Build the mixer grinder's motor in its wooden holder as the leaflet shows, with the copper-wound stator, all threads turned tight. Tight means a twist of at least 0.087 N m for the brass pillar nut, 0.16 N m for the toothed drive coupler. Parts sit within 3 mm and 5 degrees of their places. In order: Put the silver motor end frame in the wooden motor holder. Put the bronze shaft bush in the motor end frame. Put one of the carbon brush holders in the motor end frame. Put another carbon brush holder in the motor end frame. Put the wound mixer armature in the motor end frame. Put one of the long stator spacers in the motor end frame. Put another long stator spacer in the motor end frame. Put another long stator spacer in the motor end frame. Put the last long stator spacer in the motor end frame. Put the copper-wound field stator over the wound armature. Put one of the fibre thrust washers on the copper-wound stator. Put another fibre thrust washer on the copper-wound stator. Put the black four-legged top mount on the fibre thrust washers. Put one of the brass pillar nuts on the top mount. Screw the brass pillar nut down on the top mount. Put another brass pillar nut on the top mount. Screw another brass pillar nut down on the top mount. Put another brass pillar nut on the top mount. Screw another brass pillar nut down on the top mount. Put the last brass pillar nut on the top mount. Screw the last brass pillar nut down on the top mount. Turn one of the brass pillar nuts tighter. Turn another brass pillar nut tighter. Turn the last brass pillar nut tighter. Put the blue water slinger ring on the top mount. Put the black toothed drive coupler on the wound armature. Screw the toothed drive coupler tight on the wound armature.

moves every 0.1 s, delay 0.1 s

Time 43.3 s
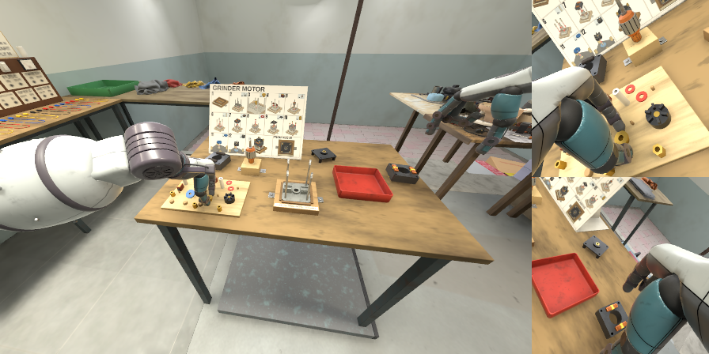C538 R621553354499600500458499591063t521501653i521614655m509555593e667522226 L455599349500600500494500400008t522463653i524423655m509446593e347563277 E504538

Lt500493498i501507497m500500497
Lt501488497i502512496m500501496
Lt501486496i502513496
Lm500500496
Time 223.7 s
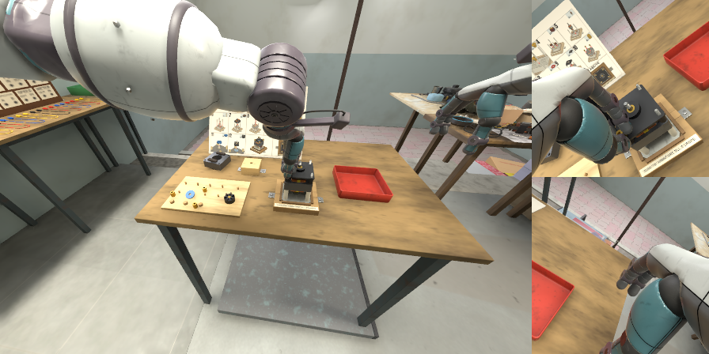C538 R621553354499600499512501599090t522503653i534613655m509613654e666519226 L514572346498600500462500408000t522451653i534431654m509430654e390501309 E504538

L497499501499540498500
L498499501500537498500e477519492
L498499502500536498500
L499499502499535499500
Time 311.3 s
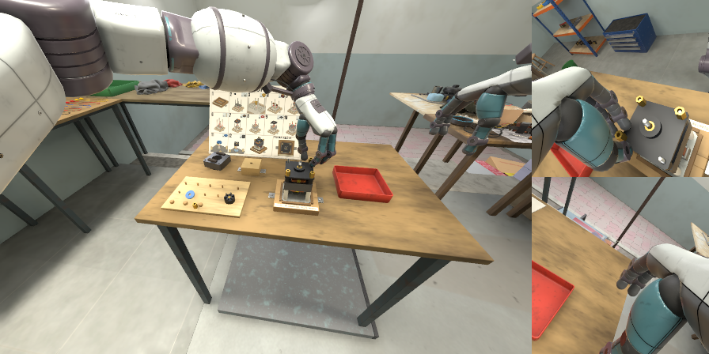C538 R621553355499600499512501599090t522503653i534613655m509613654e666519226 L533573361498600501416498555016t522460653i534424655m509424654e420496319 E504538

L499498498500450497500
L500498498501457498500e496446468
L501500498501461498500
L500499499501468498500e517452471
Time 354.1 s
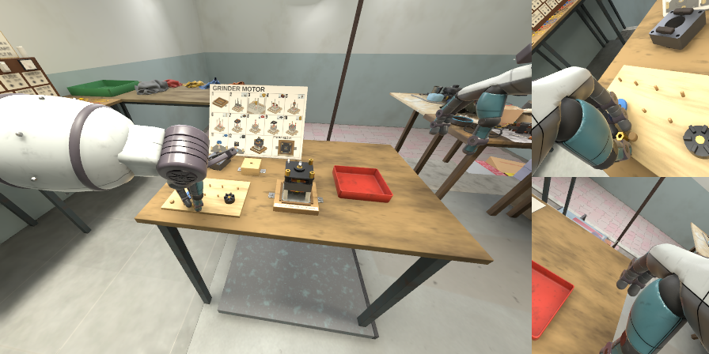C538 R621553355499600499512501599090t522503653i534613655m509613654e666519226 L446600341500600500572500431009t521457653i534428655m509427655e358522290 E504538

Lt500495500i500507500m500506500
Lt500498499i499503499m500501499
Lt500495498i499503498m499502498
Lt501491496i498505497m499503497
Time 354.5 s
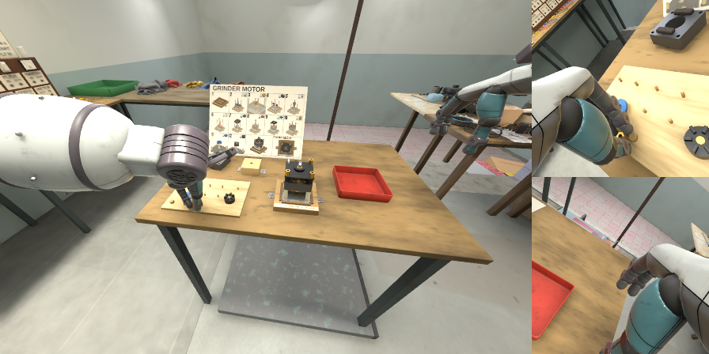C538 R621553355499600499512501599090t522503653i534613655m509613654e666519226 L446600341500600500573500431004t522456654i534432656m509430655e358522290 E504538

Lt501490497m499504498
Li499505498
Lt500494498
hold
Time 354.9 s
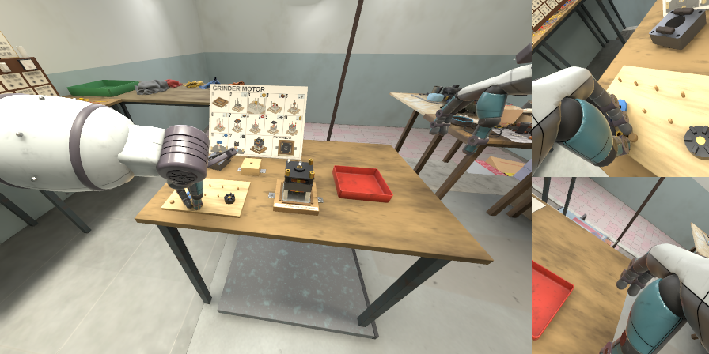C538 R621553355499600499512501599090t522503653i534613655m509613654e666519226 L446600341500600500573500431000t522452652i534432655m508431654e358522290 E504538

hold
L501493500e500494499
L502484501e502490499
L510472503e506484503
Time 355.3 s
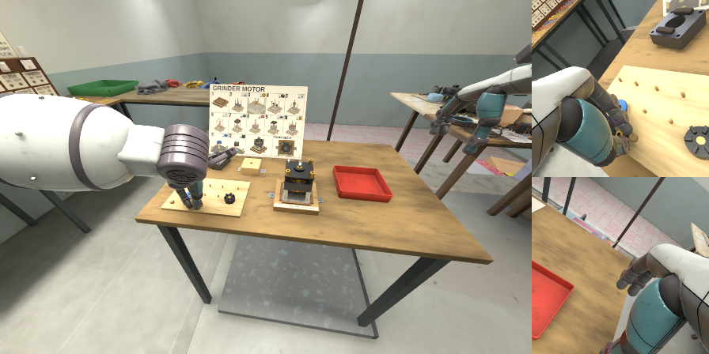C538 R621553354499600499512501599090t522503653i534613655m509613654e666519226 L446598341500600500572500431000t522452652i534433654m508431654e358520290 E504538

L520466506e516480511
L533467511e528480522
L544474514e538482530
L550478515e544481532
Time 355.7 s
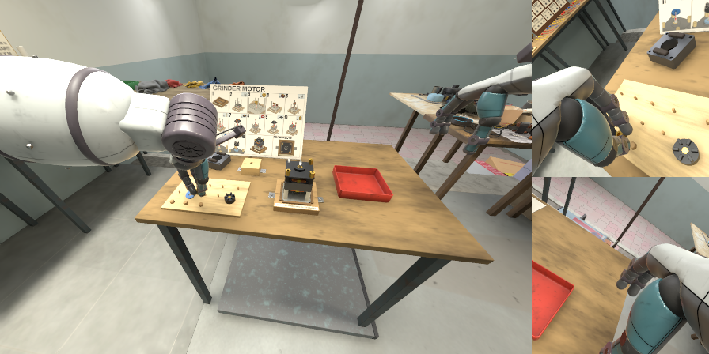C538 R621553355500600499512501599090t522503653i534613655m509613654e666519227 L456585345500600500573500431000t522452652i534433654m508431654e369512298 E504538

L550479515e547482530
L549479515500501500500e546483526
L549478515e545485523
L549478515e548486521
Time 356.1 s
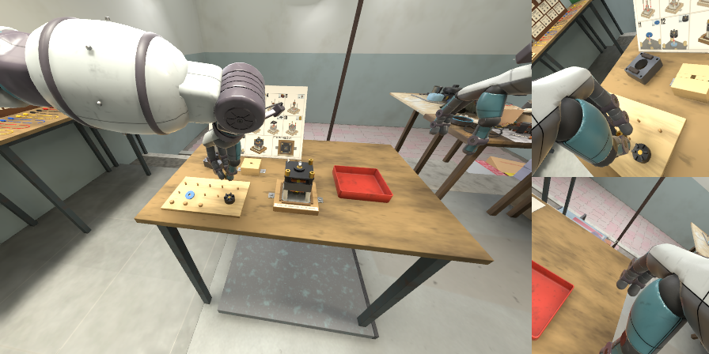C538 R621553355500600499512501599090t522503653i534613655m509613654e666519226 L477576351500600500572500431000t522452652i534433654m508431654e388505310 E504538

L550478516t499494499e547488519
L550479516e548487516
L549479515e547487513
L548479514
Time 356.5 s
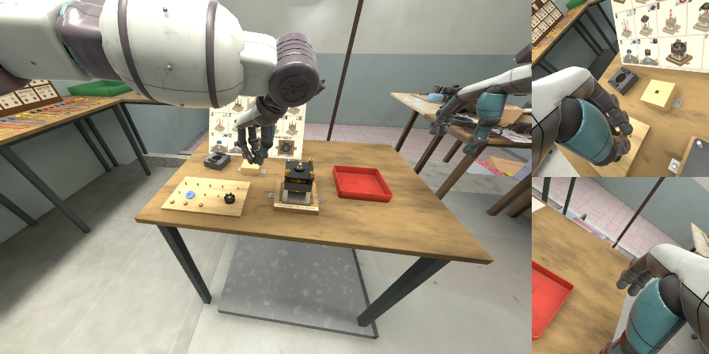C538 R621553354500600499512501599090t522503653i534613655m509613654e666519226 L498567357499600500572500431000t521452653i534433654m508431654e409499317 E504538

L545482513e545484506
L536495511t499493498i499505499m500504499e538481501
L525508508e527489501
L513516504
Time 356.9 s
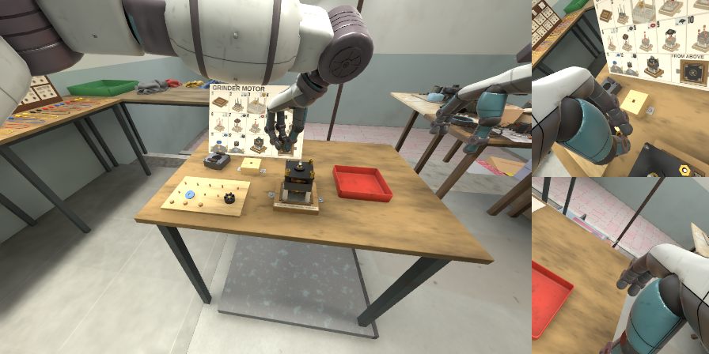C538 R621553354499600499512501599090t522503653i534613655m509613654e666519226 L516562362499600500572500431000t521452653i534433655m508431654e425493319 E504538

L503518502
L499512501t500494498
Lt499495498i499503499
hold
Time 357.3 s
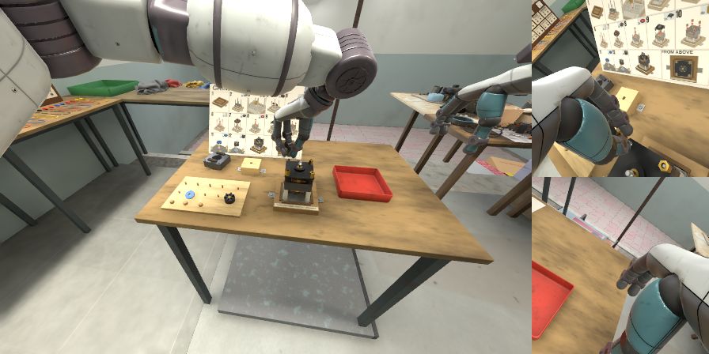C538 R621553354499600499512501599090t522503653i534613655m509613654e666519226 L518568363500600500572500431000t521453653i534434655m508432654e427496320 E504538

L500499499500501500500
L500500500m500503499
hold
hold
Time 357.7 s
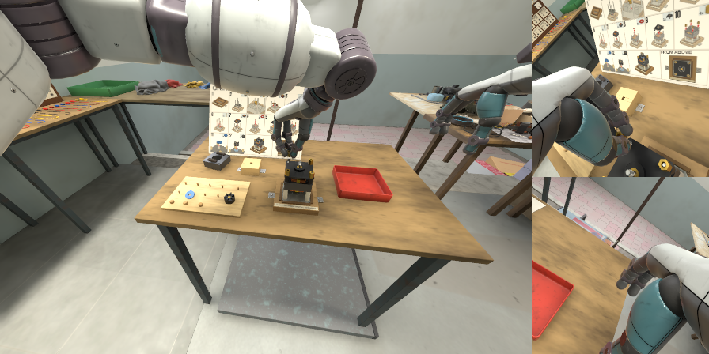C538 R621553354499600499512501599090t522503653i534613655m509613654e666519226 L518567363500600500571500430000t521453653i534434655m508432654e426496320 E504538

hold
L500503499
L500506500
L500508500
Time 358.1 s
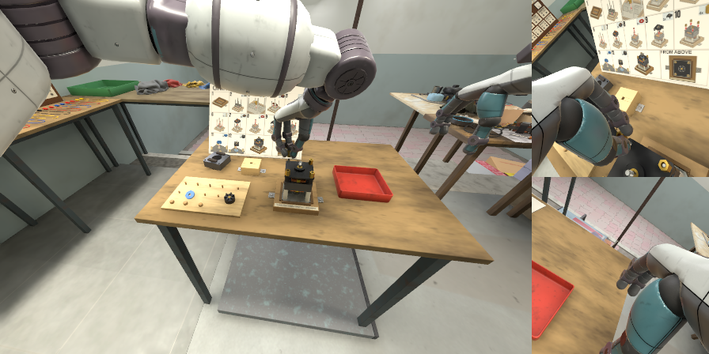C538 R621553355499600499512501599090t522503653i534613655m509613654e666519226 L518568363500600500571500430000t521453653i534434655m508432654e426497320 E504538

L500507500
L500504500
L500501500
hold
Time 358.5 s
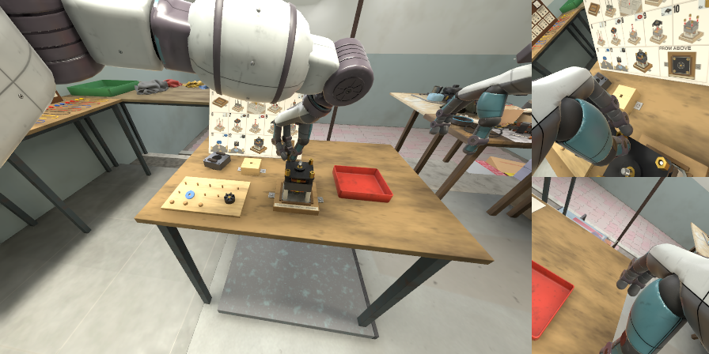C538 R621553354499600499512501599090t522503653i534613655m509613654e666519226 L518571363500600500571500430000t521453653i534434655m508432654e427498321 E504538

hold
hold
L500503500
L500505500
L500505500
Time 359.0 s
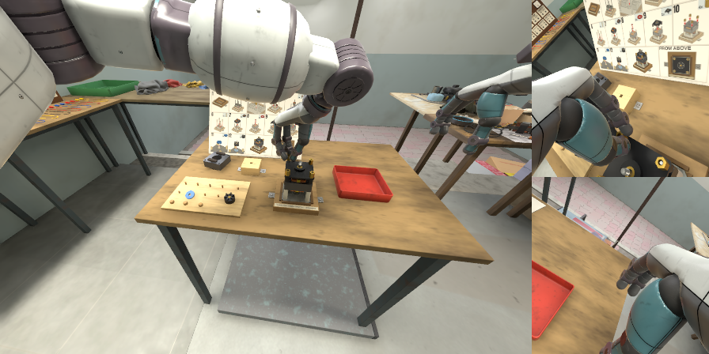C538 R621553354499600499512501599090t522503653i534613655m509613654e666519226 L518571363500600500571500430000t521453653i534434655m508432654e427498321 E504538

hold
Lt500493498i499503499
Lt501492498i499504499m500503499
L500501500500503500500t501491497m500504498
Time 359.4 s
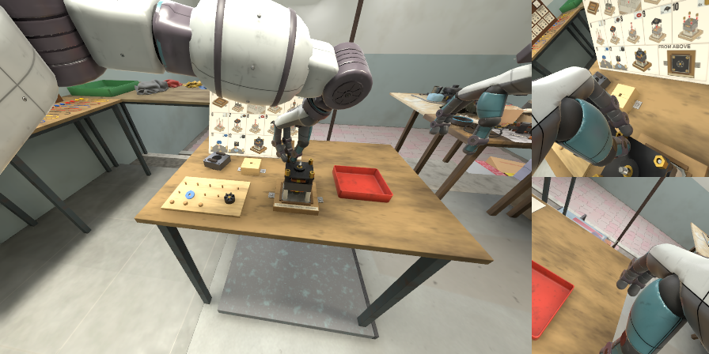C538 R621553355499600499512501599090t522503653i534613655m509613654e666519226 L518572363500600500571500430000t521453653i533435655m508432654e427499321 E504538

L499501500500523500500e478498495
L498501500500544500500i499504498e457499490
L497501499500555499500t500492498
L497501499500557499500e438515486
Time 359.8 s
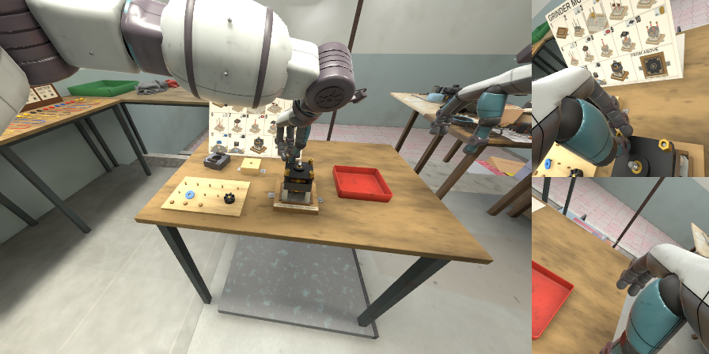C538 R621553355499600499512501599090t522503653i534613655m509613654e666519227 L518572363499600500527500404000t521453653i534434655m509433654e412499318 E504538

L497500500500555499500
L497500500500552499500e448517484
L497501500500547498500e458514485
L497500501499542498500
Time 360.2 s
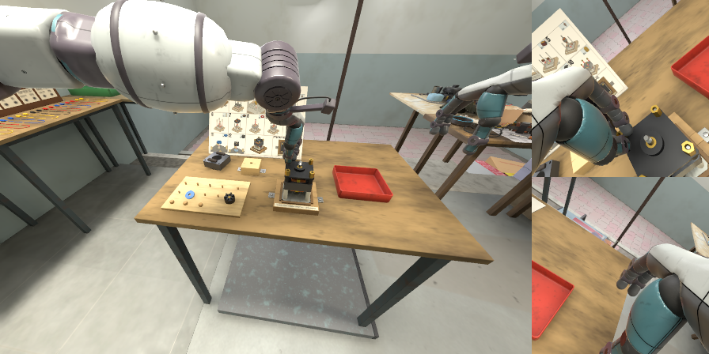C538 R621553354499600499512501599090t522503653i534613655m509613654e666519226 L517572363498600501454500411000t521452653i534434655m509432654e393505312 E504538

L497500501499538498500e477520494
L497501502499537498500
L498500502500536499500
Re500499500 L498500502500536499500e496541508
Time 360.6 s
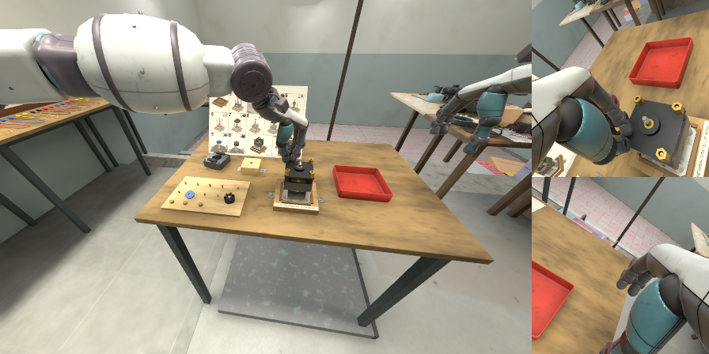C538 R621553354499600499512501599090t522503653i534613655m509613654e666519226 L517572363499600501415499448000t521452653i534433655m509432654e386514311 E504538

L498501502499537499500e503549512
L498501503498538499500
L499501503499539500500
L499501502499542500500
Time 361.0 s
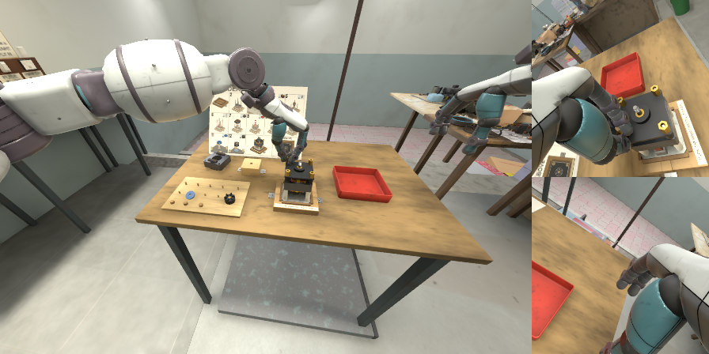C538 R621554355500600499512501599090t522503653i534613655m509613654e666519227 L516572364500600501400500500000t522452653i534433655m509432654e390531317 E504538

L499501502499546500500t499493498i498507498e537519519
L500501503499550501500
L501501503500552501500e555506521
L501501502499554501500t501493497e558495518
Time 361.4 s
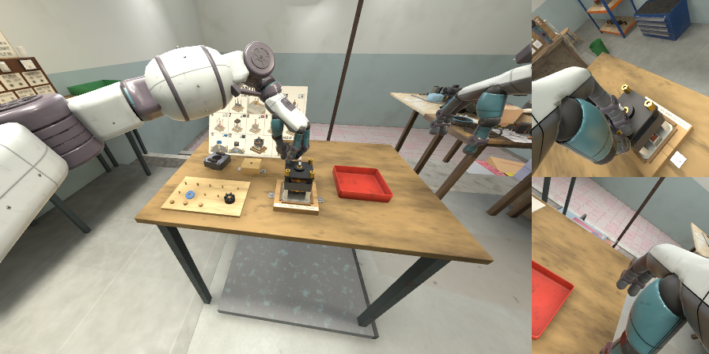C538 R621553355500600499512501599090t522503653i534613655m509613654e666519226 L516572364500600501424500565000t521451653i534433655m509432654e407537324 E504538

L501501502500556501500e560490515
L502501502500556502500
L502500501500549502500e552488508
L502501501500542502500e540464502
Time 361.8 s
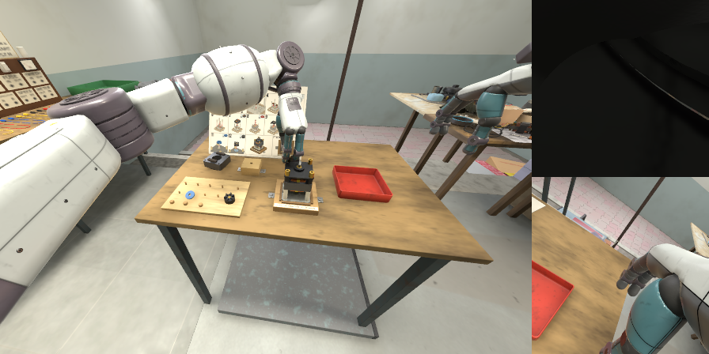C538 R621553355499600499512501599090t522503653i534613655m509613654e666519227 L517572365501600500491500600000t522452652i534434655m509432654e430534329 E504538

L502500501501540502500e534438495
L502500500501542502500e538427489
L502500500501544501500i499505498e536435486
L501500501500534501500t500496499i500502499m500502499e526457488
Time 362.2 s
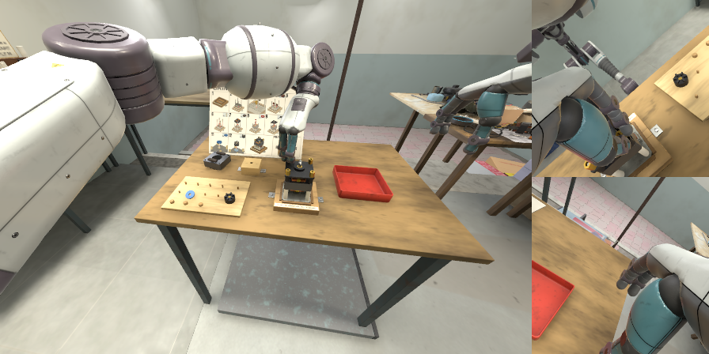C538 R621553355499600499512501599090t522503653i534613655m509613654e666519227 L517572365500600500550500587000t522452652i534434655m509432654e444508326 E504538

L500500501500517501500t500499500i499500500m500499500
Lt500501500i500499500
Lm500499500
Lt500501500i500499500m500499500
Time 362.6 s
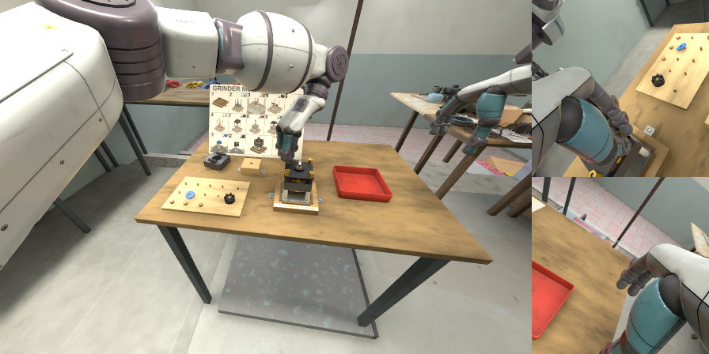C538 R621553355499600499512501599090t522503653i534613655m509613654e666519226 L518572365499600499562501579002t522453653i534432655m508431654e447504324 E504538

Lt500502500i500498500m500498500
Lt500505500i500494500m500494500
Lt500506500i500488500m501492500
Li499492499m501492500
Li500497500m501494501
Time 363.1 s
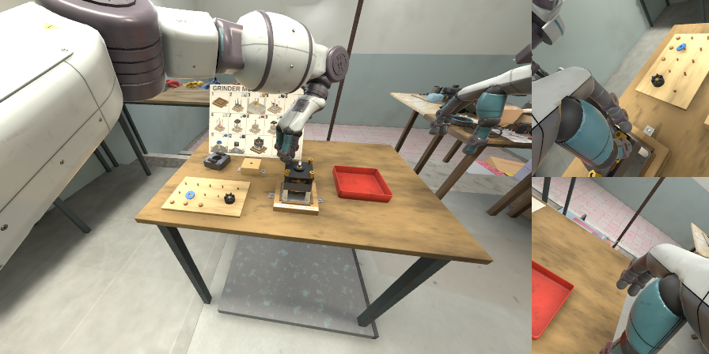C538 R621553355499600499512501599090t522503653i534613655m509613654e666519226 L517572365499600500562501579014t521458653i534424655m509424654e447504324 E504538

Lt500501501i500502500m500500501
Li500502500
Lm500503500
hold
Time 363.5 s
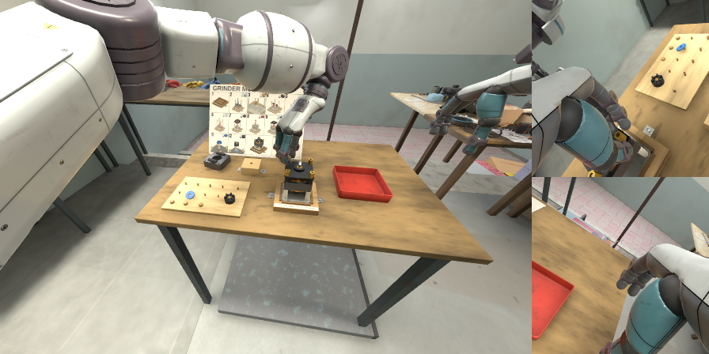C538 R621553355499600499512501599090t522503653i534613655m509613654e666519226 L517572365499600500562501579016t521460654i534424655m509423655e447504324 E504538

hold
L500500500500486500500
L499500499501463500500e484503501
L497501500500447500500e472501500
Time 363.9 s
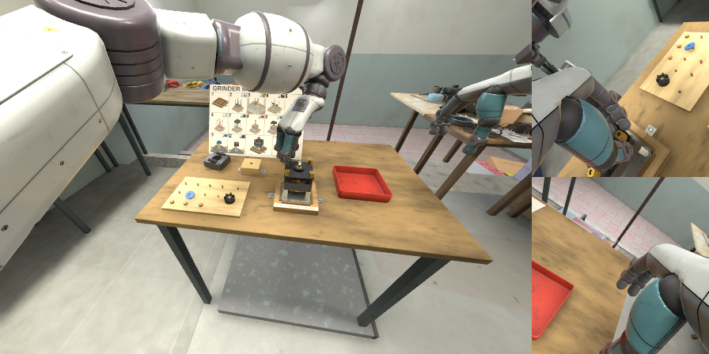C538 R621553354499600499512501599090t522503653i534613655m509613654e666519226 L518572364499600501541500591016t521460654i533424655m509424655e444505325 E504538

L497499500500443499500e459498497
L497499499500443499500e450496494
L497499498500444499500e442502493
L498499499500444498500
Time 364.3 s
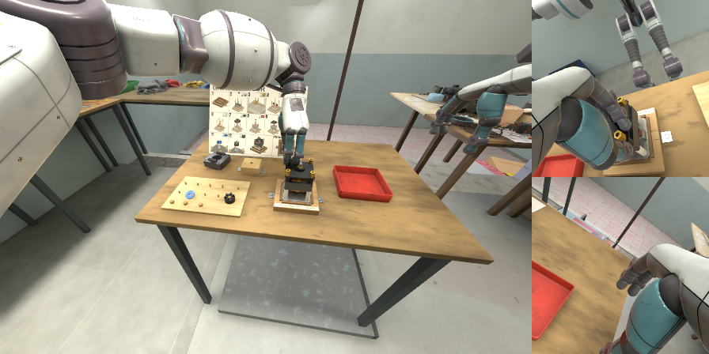C538 R621553354499600499512501599090t522503653i534613655m509613654e666519226 L517572364498600501462498592016t521460654i533424655m510424655e426504323 E504538

L500500499500443498500e440492483
L499500499500442498500e444478475
L499498498501443498500e454466470
L499498497501446498500e467457467
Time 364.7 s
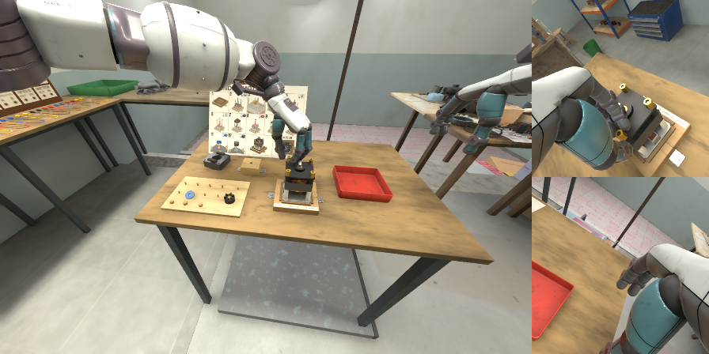C538 R621553354499600499512501599090t522503653i534613655m509613654e666519226 L516573364497600500406497534016t521460654i533424655m509424655e405495313 E504538

L499498497501451498500e485448466
L500500498501456498500
L500500499501465498500
L499500499501473499500e507470481
